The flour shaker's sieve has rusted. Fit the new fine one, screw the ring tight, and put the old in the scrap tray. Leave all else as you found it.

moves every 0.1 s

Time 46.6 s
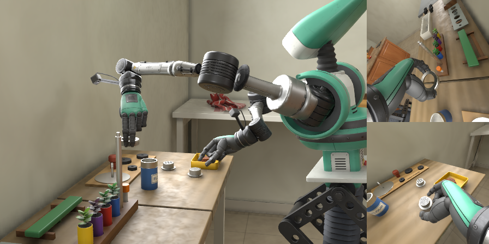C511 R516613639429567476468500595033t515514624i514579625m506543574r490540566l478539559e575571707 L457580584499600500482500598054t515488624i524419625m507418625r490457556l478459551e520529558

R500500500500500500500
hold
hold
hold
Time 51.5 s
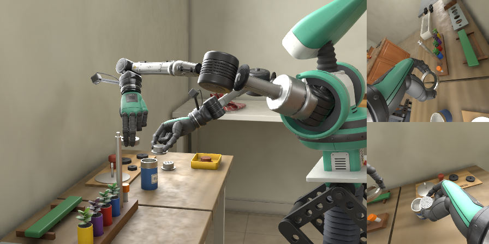C511 R478596620452568444424500565021t515522624i515571625m506545562r490542556l478542551e569551699 L457579584499600500482500598054t515488624i524419625m507418625r490457556l478459551e520529558

R486501487501500499500e494507482
R482503483e493515477
R483505484501500499500e494519477
R488507488e496518482
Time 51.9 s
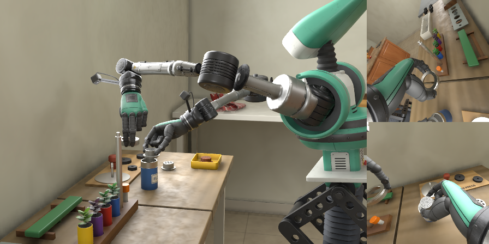C511 R471598613453569445424500565021t515522624i515571625m506545562r490542556l478542551e567556691 L457579584499600500482500598054t515488624i524419625m507418625r490457556l478459551e520529558

R494508494e498514490
R498509498500500500500e500510496
R499508500
R500504500
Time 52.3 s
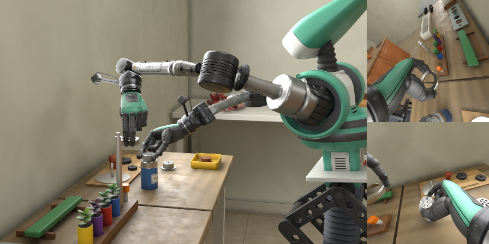C511 R470601612454569445424500565021t515522624i515571625m506545562r490542556l478542551e566561688 L457579584499600500482500598054t515488624i524419625m507418625r490457556l478459551e520529558

R501502500
hold
hold
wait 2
R500501500500499500500t500507499i500494499
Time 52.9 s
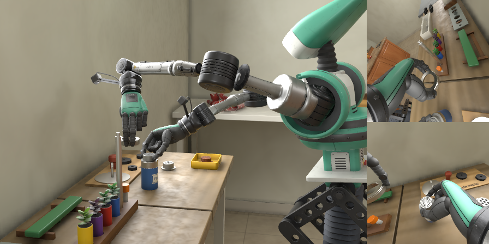C511 R470602612454569445424500565021t515521624i516571625m506545562r490542556l478542551e566561688 L457579584499600500482500598054t515488624i524419625m507418625r490457556l478459551e520529558

Rt499500500i500499500
R499500500500498500500t500499500i500501500
R499500500t500499500i500502500
R500500501500498500500t500498500i500502500
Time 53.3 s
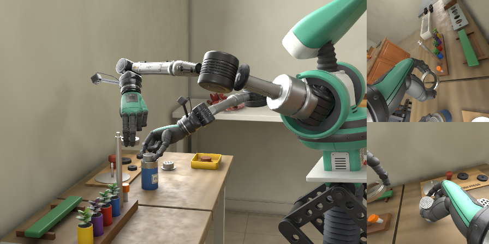C511 R470602612455569444422500563025t515519625i515573625m506545562r490542556l478542551e566561688 L457579584499600500482500598054t515488624i524419625m507418625r490457556l478459551e520529558

Rt500498500i500503500
R500499501500498500500t500491500i500508500m500499504r500500503l500499503
R501499501499498500500t500486499i500513500m500498507r500499504
R506498509498497502500t500484500i500517500m500499508r500497505l501498506
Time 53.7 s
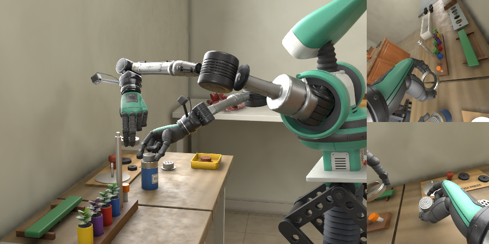C511 R471602613456569442420501561040t515509624i515583625m506544568r490541559l478541553e567561690 L457579584499600500482500598054t515488624i524419625m507418625r490457556l478459551e520529558

R512498518495495504500t500483500i500518500m500499507r500499506l500499504
R512501526489490508500i500513500m500500505l500500503
R509506527483484511500r500501503l500500502
R503513525479481511500r500500502e527540536
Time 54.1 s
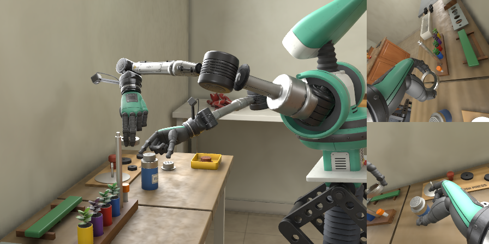C511 R475602622460552425412500547062t515494624i515599625m506543574r490541564l478540558e573567705 L457579584499600500482500598054t515488624i524419625m507418625r490457556l478459551e520529558

R499518522478481510500m500500501e525545520
R495521519481484508500l501500501e517535506
R494518515484488506500r500500501
R496510509490493504500
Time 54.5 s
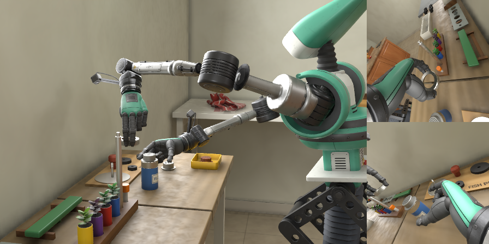C511 R474609628474528407404500527062t515494624i515599626m506543574r490540566l479540559e580580710 L457579584499600500482500598054t515488624i524419625m507418625r490457556l478459551e520529558

hold
Rl500499501
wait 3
Rm500500501
Rt500498500i502502500m499501512r500499505l500500501
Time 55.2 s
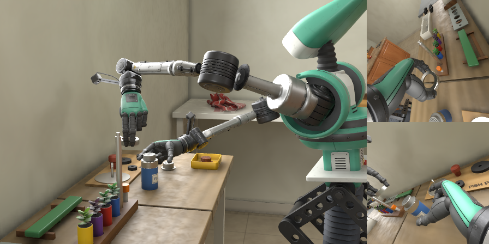C511 R474609628475526407404500526062t515494624i515599626m506543574r490540566l479539560e580580709 L457579584499600500482500598054t515488624i524419625m507418625r490457556l478459551e520529558

R500500500t500496499i504504499m498512532r499501525l501498514
Rt500495499i505505499m498540546r497527550l499510538
Rt500495499i504504499m499559537r497556549l494542546
Rm500543518r499557529l492564527
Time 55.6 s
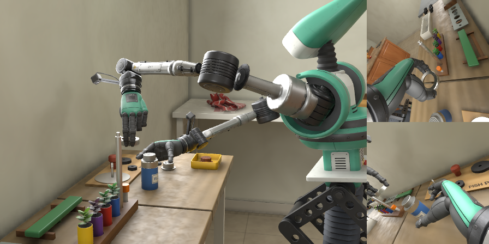C511 R474609628475526407404500526087t515489623i520604625m504578623r488563617l478549599e580580709 L457579584499600500482500598054t515488624i524419625m507418625r490457556l478459551e520529558

Rm500524502r500537506
Rm500511499r500517498l499524495
Rr500510498l501508497
Rr500507499
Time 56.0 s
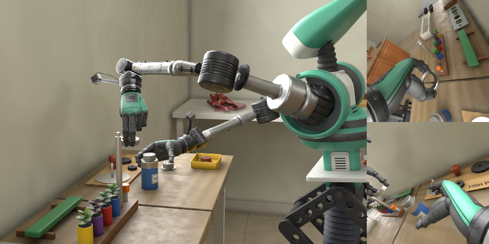C511 R474609628475526407404500526096t515488623i521606624m504605625r487603622l472600604e580580709 L457579584499600500482500598054t515488624i524419625m507418625r490457556l478459551e520529558

Rl500503499
R500500499t500507501i500498500m500498500r500498500l499500500
R499504491t500512501i500493501m500492500r500492500l500496502
R497510480t500516501i500488501m500487500r500488500l500492504
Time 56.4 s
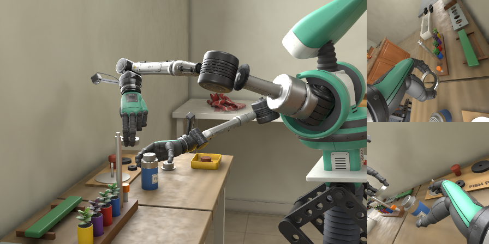C511 R473610627475526407404500526094t516494624i521602625m504604625r488603622l472600605e580581708 L457579584499600500482500598054t515488624i524419625m507418625r490457556l478459551e520529558

R495514471t499507500i500486500m500487500r500488500
R493513468t499506500i500495500m500495500r500495500l500495502
R494511472i500496500m500495500r500495500l500496501
R495507480t500507500m500499500
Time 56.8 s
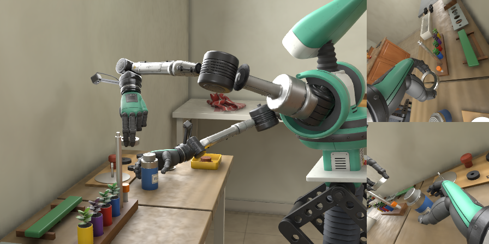C511 R471615615475526407403499526073t515504624i521591625m504592625r488593622l473592608e577586697 L457579584499600500482500598054t515488624i524419625m507418625r490457556l478459551e520529558

R497503489t500501500i500498500r500499500
Ri500499500m500498500r500499500
Rr500499500
hold
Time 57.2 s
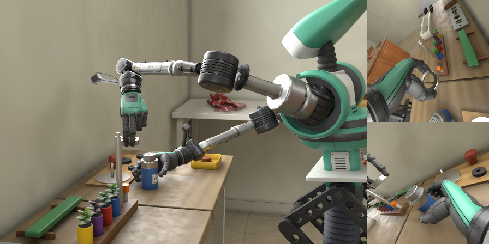C511 R470616612475526407403499526069t515505624i521589625m504589625r488590622l473591608e576587694 L457579584499600500482500598054t515488624i524419625m507418625r490457556l478459551e520529558

Rt500502500i500498500m500498500r500499500l500496501
R501500500500500499500t500508500i500493500m500493500r500493500l500489501 L503502506
R501501499500499499500t500513500i500488500m500488500r500488500l500486501 L507504514
Rt500512500i500488500m500488500r500488500l500494500 L512507525e498499510
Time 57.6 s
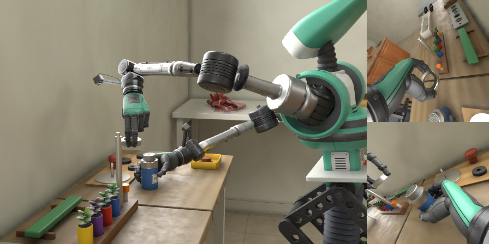C511 R470617612476526407403500525052t515513624i521580625m504580625r488581622l472578609e576586694 L459581588499600500482500598054t515488624i524419625m507418625r490457556l478459551e520529559

R500499500500498500500t500501500i501500500m500501500r500495500l500501500 L515509532e498499513
R500499500t501510499i500498500m500501500l500503500 L518512537e497499517
R499499500500498500500t502525495i500491499m500498499r500498500 L519514539
Rt503535491i499483497m500492498r500495499 L518516536
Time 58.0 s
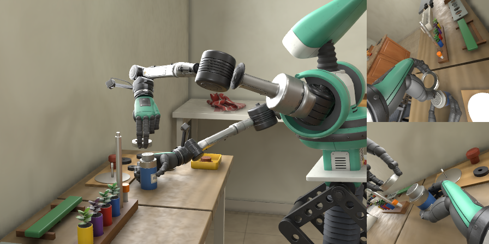C511 R470617612478526406403500523048t516517624i521580625m504581625r488580622l472581609e574584694 L466586603499600499482500598054t515488624i524419625m507418625r490457556l478459551e519529566

R500500500500498500500r500494499 L516519531
Rt502535490i499477496m500487498l500496500 L510519520
R500501500r501494499l500494500 L505518510
Rt501535489l500495500 L502516503
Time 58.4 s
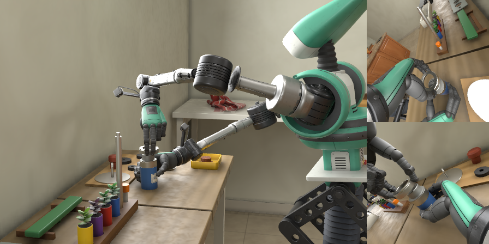C511 R470617612479526406402500522047t516517624i521579626m504579625r488578621l472576609e574583693 L470594610499600500482500598054t515488624i524419625m507418625r490457556l478459551e517532571

R500502500i500480496m500489498 L501513501
Rt501533490i500481496m500490498 L500508499
Rt501532491i499482496m500491498
Rt500530492i499483497
Rt500529492i499484497m500492498r500496500
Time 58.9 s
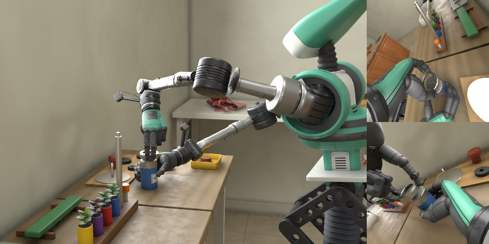C511 R470617612479526406402500522047t516516624i521578625m504579625r488578622l472575609e574583693 L470597610499600500482500598054t515488624i524419625m507418625r490457556l478459551e517534571

Rt500529493
Rt500528493i499485497
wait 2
L498500503
Rt500529493i500484498r500495499 L497501506500500499500
L497502505
